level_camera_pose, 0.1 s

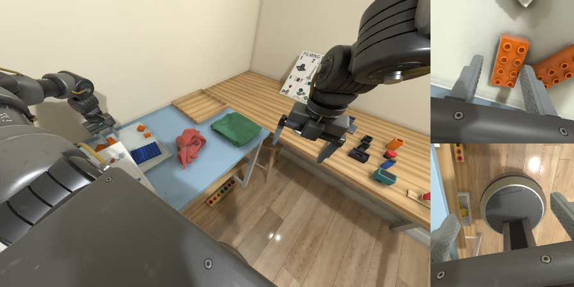R 228 307 258, 0 100 0, 84 0 -54, 110. L -540 531 518, -1 100 -1, -62 -1 -78, 46. Base. Camera 570, 0 74 67, 100 0 0
R557577314500600500584500446110 L365633379499600499438499422046 B500500500

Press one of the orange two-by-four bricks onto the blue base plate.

hold
